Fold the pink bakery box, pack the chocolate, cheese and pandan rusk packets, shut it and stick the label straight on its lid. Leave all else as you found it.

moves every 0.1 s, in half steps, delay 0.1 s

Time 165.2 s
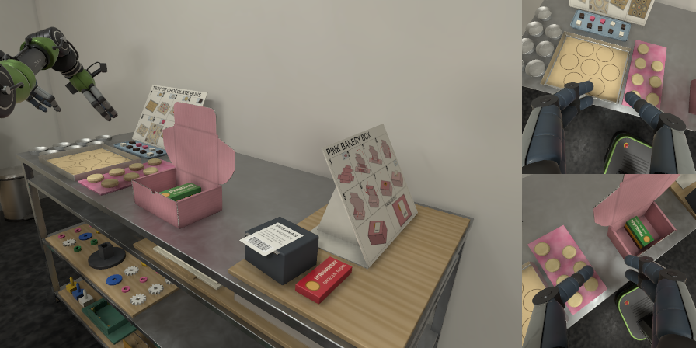C520 R387550508556582507533485407044t500469645i512530647m488530647e373521403 L326551533530579554587500451044t500531645i512470646m488471646e308540433

hold
hold
R540508460499486497500 L550506495501514498500
R583518422499474497500 L602514491501526498500
R623528394501462498500 L648520486504538497500
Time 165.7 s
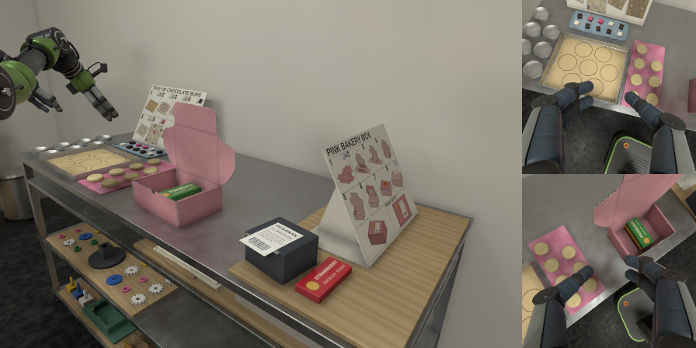C520 R389551506557582509537484408044t500469645i512530647m488530647e374522403 L329551533532579553586499449044t500531645i512470646m488471646e308540433

R639526389503458499500 L663522483504540497500
R647524395504456500500 L665524484505542496500
R649522405504454500500 L663526488503542495500
R653520414508452502500 L660524490503544495500
R658518421510452503500 L662524489503542495500
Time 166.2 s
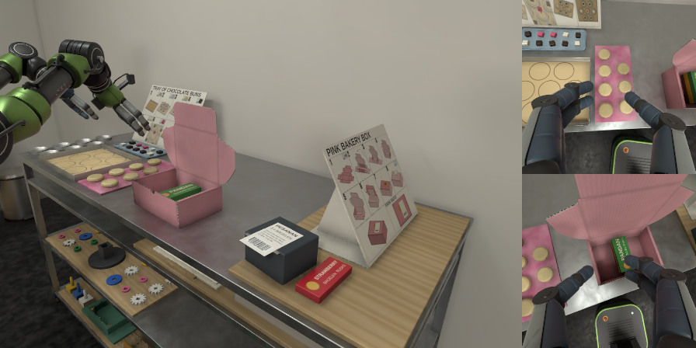C520 R418557485551582527563486423044t500469645i512530647m488530647e385535377 L363556530547577543568499427044t500531645i512470646m488471646e309540437

R662514426512452504500 L663524488505542496500
R666512432513452505500 L666524487505542496500
R667512433513452505500 L666524487504544497500
R668512436515454506500 L656522488502542496500
R668512436514456503500 L614514491502530496500
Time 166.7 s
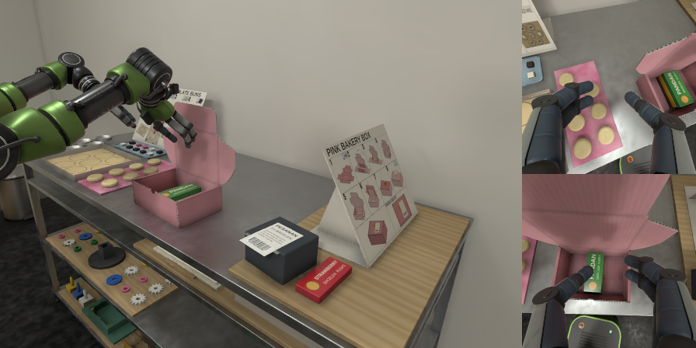C520 R451560471535580548585494448044t500469645i512530647m488530647e395537368 L396562528559575529543500410044t500531645i512470646m488471646e317537450

R667512435514456503500
R664510431513458500500 L521500495
R651508429513462500500
R609504445509474500500
R558502468504486500500
